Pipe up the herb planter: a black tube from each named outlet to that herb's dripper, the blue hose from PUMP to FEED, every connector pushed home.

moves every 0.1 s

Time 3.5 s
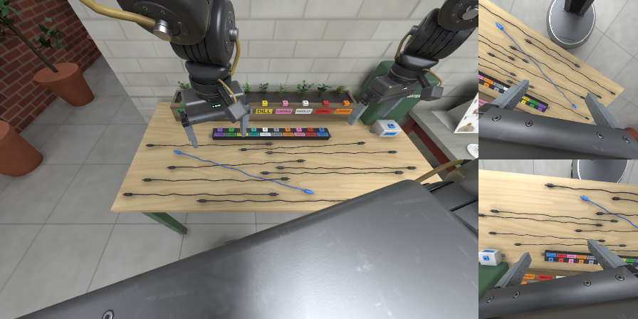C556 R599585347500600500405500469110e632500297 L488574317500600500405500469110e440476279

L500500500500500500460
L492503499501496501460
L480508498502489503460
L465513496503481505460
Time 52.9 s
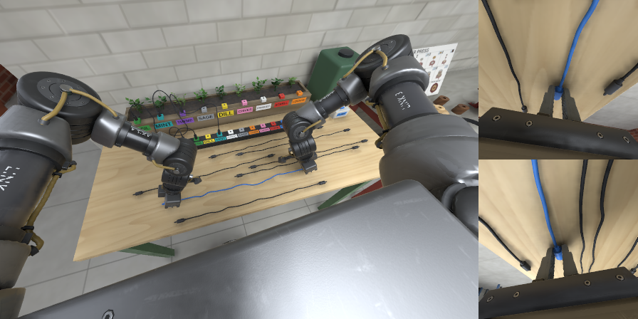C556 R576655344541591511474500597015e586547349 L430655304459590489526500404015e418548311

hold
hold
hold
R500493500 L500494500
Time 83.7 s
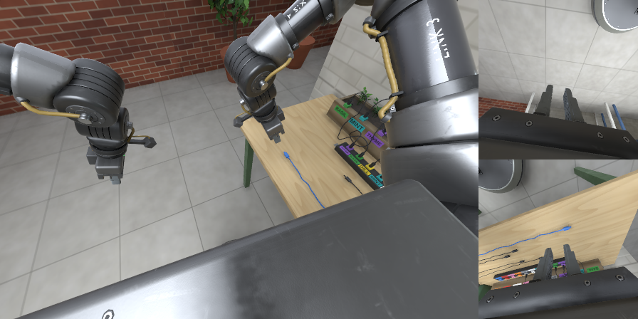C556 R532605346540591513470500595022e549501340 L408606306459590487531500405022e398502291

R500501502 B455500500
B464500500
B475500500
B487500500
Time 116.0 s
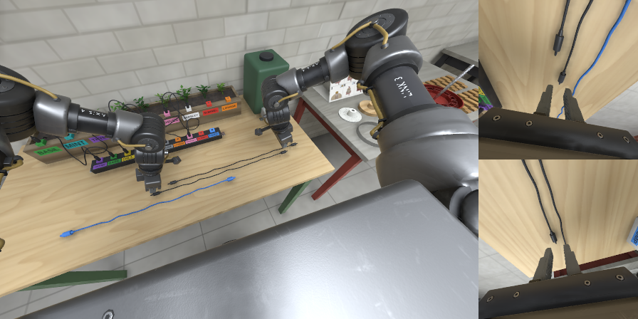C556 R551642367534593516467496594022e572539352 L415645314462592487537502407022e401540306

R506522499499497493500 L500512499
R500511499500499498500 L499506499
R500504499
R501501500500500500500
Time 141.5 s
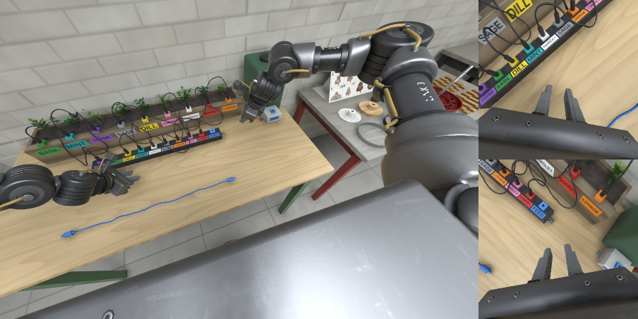C556 R503618382470589534525474593025e584540349 L393641324505582556580531448024e348552251

R484522444493486475500e435484510 L450501453475511516500e496475488
R484522444493486475500e428489506 L450501454476511516500e497481490
R484523443493487476500e422487499 L451501453476512516500e497488494
R484523442494487476500e414482491 L450500452475512516500
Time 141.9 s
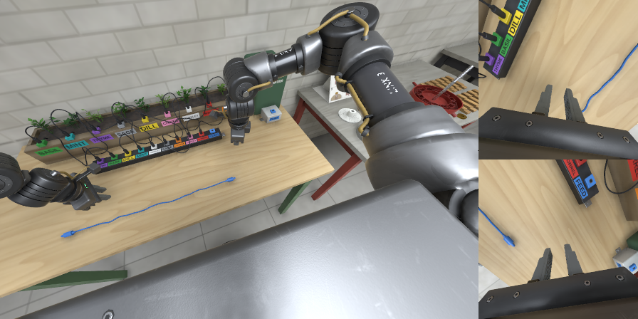C556 R496628358497598521498478598025e555535351 L372641305491596526562526426024e346544244

R485522444494486476500e412487483 L451500453476512516500e501493501
R485523445494486476500e411494474 L451501453476512517500
R487529450494487476500e417512470 L453506452476511517500
R490537456494487477500e425531467 L457512452476511516500
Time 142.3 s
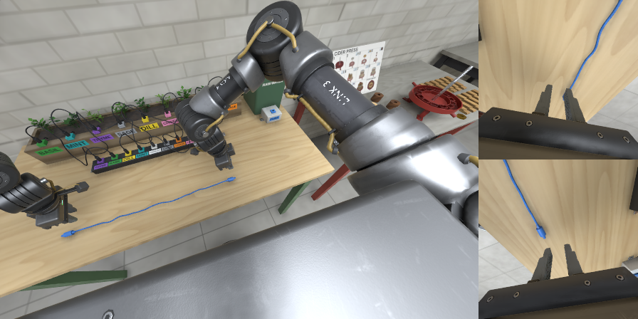C556 R490639336528595516473492596025e519533342 L353643285471596497543510410024e346542245

R494536470495490483500 L470517462481509513500
R497527486497494490500 L486518479489505508500
R500517496 L497514490495502504500
R501508499500499499500 L501507496498501502500
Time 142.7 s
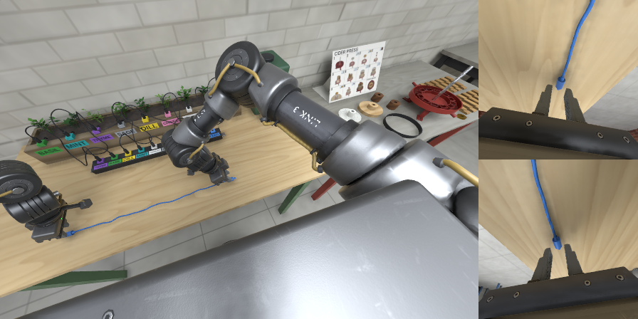C556 R489650330540591515465500594025e503545333 L347650276461591485536500407024e348546250

R501503500 L501503498
hold
hold
hold
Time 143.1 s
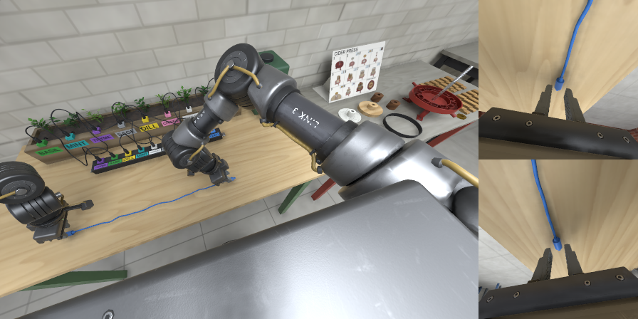C556 R489650330540590516464500593025e503546333 L347650276461591485535500407024e348547251

hold
hold
R502507500499501500500 L500506500
R502514501 L500512500
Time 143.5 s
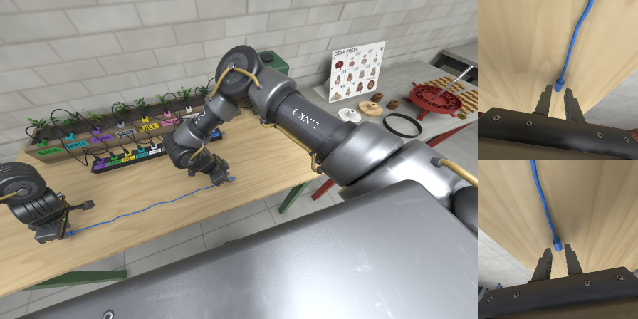C556 R489652330540591514465500594025e503546334 L347652276460591485536500407024e348548251

R502516501 L500515499499500500500
R501513500 L500513500
R500507500 L500507500
hold
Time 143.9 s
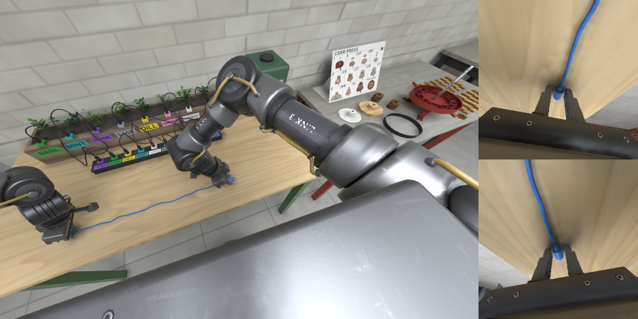C556 R490656330540591514465501594025e503551333 L347656276460591484536499407024e348551252

hold
L501500500
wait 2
R501500500
hold
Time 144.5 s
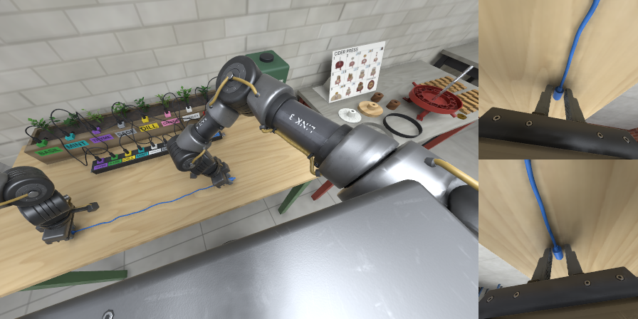C556 R490656330540591514465500594025e503551333 L347656276461591485536500407024e348551252

hold
R500501500
hold
R500500500
R500500500500500500475 L500500500500500500476
hold
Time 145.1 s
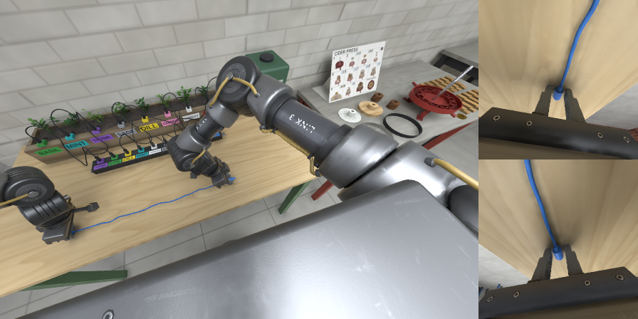C556 R490657330540591514465500594025e503551333 L347656276461591485536500407024e348551252

hold
hold
hold
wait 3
R501489501500501503500 L503486503502499499500
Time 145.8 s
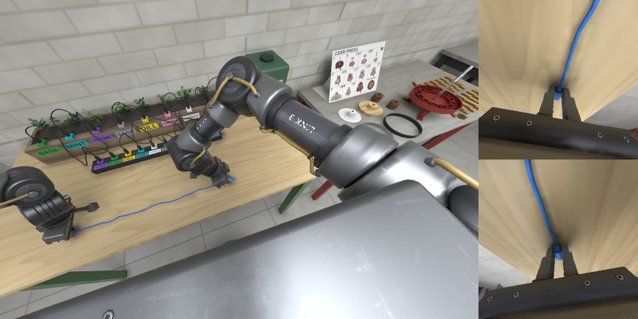C556 R490657330540591514465500594015e503551333 L347656276461591485536500407015e348551252

R503477504501503505500 L508472509505497497500
R510467512502506509500 L519464523509494494500
R516464520503508513500 L530464536511492493500
R519463526504509515500 L536465544512491492500e506478512
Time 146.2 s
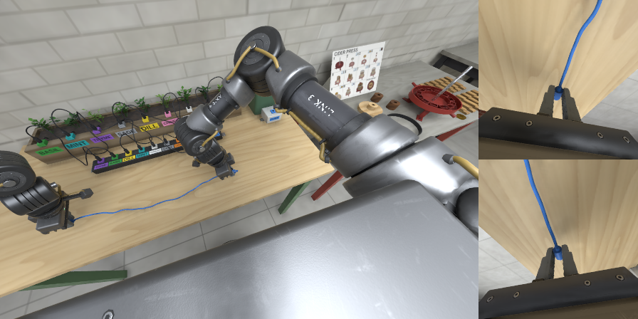C556 R492646334531594515471495596015e516539342 L353645283467594491541506409015e348543251

R521464528504509516500 L538466546512491491500
R522465529504509515500 L539468545513491491500
R523466529504509515500 L541470544513491491500
R525469530504509515500 L543473542513491491500
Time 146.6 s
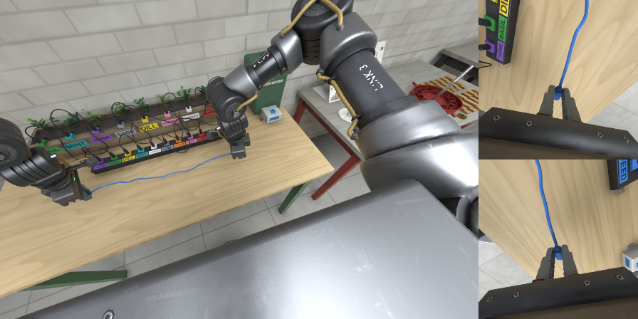C556 R501631345511598518486484598015e543526348 L369631302479598506555516418015e351536256

R527473533504509516500e573483502 L547476541513491491500
R530477535504509516500 L550479541514491491500
R532479536504509516500 L553482540514491491500e515492524
R532483535504509515500 L554485538513492491500e518494527
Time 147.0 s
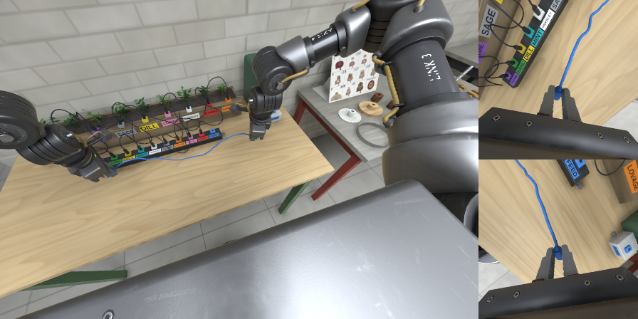C556 R513620360491597523504477597015e575522348 L389621319490597523568523430015e357532266

R533485536504510515500 L555486537513492490500e521496529
R533487536504510515500 L555487536514491490500e522499529
R534487536504509516500 L555487536514491491500e526502532
R534487536504509516500 L555487537514491491500e529503533
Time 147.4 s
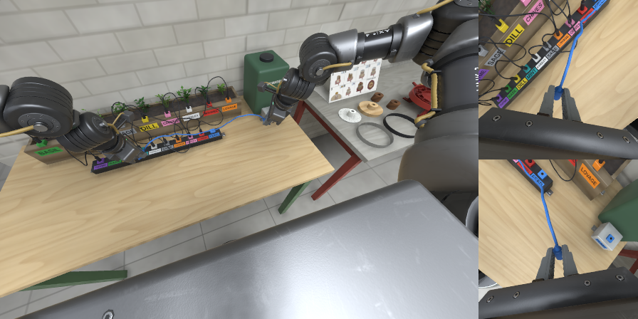C556 R528613377471590532526475593015e603527340 L415614337499590543580526446015e367531279

R534487536505509516500 L555487537513491491500
R534488536505509515500 L554487536513491491500
R533488536504509515500 L554487536514491491500
R531489537504509516500 L554487536514491491500
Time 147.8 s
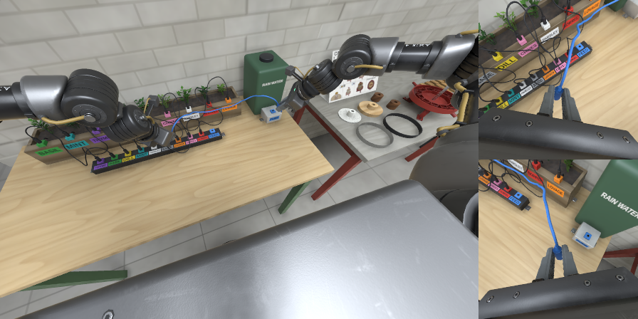C556 R541608391459581541541477588015e621535329 L436610351503582557589524461015e381533293

R530492538505509516500 L554487536514491491500e544504528
R524499542505509516500 L553490538514491491500e548506527
R515508544504509515500 L549495541513491491500
R503518543504510515500 L537509546513491491500
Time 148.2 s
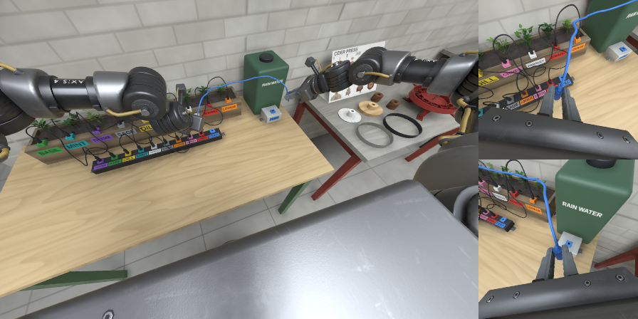C556 R553607410446566553559485579015e626543326 L461605370504567574597516480015e401536305

R492525540504510515500 L520525549513492491500
R485530536505509515500e479529518 L503538548514492491500e511543505
R483532531505509515500 L491544544514491492500e510539504
R485537523504508513500 L488550535513492493500
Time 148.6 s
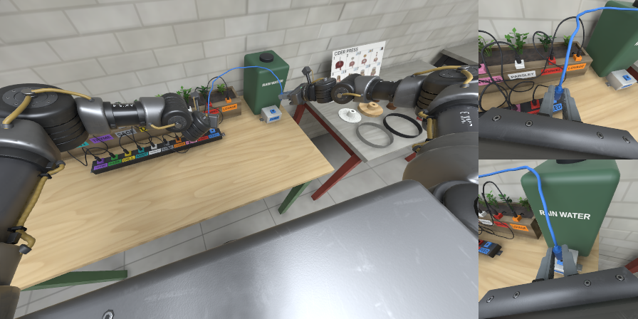C556 R550617424442552562570493571015e618555332 L467616387502554584599507493015e410553308

R490540516503506510500 L490551526511494494500
R494533508502503506500 L493542515507496496500
R496522502 L495528505
R497511499500501501500 L496516500
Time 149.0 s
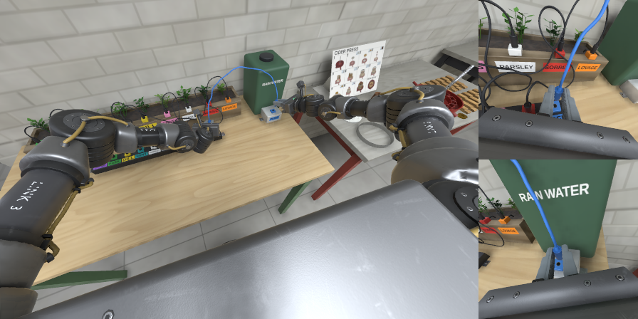C556 R547632430441542568575499566015e611567335 L463636397498542591600500502015e416566308

R498505498 L497507499
L499503499
hold
hold
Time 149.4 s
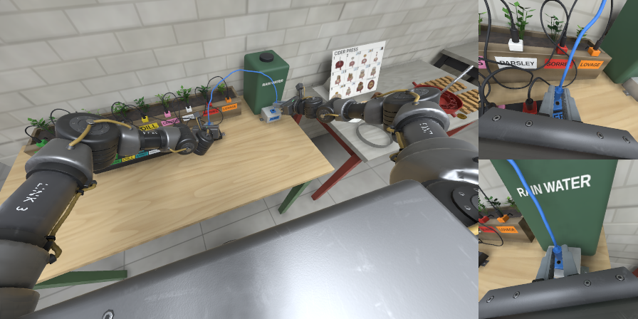C556 R547633431441542569576500565015e611568336 L463638397498542591600500502015e416567308

hold
hold
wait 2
R499500499
hold
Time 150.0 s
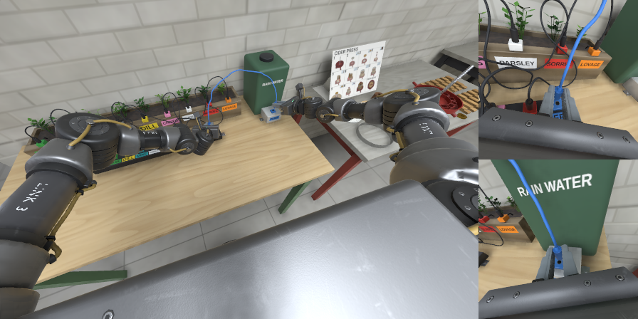C556 R546633430441542569576500565015e611568336 L463638397498542591600500502015e416567308

hold
R500499500
hold
R499502499 L502502500
R496506498501499501500 L505505499501500500500
R495508498502499502500 L506508499502500500500
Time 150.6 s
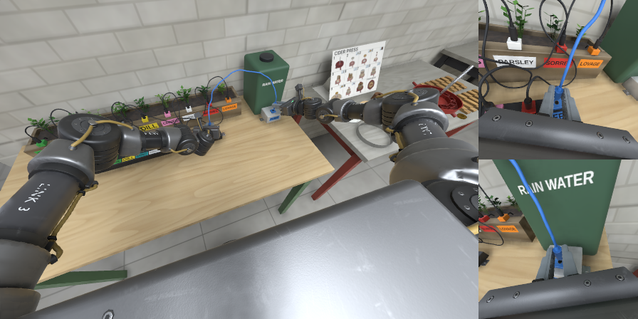C556 R546634430441542569576500565015e610569336 L464638397498542591600500502015e417568308

R498508499 L503508500
R500509500500500500500 L500508500500500500500
R500510500498500499500 L500510500498501500500
R500514500497500498500 L500513500497501500500
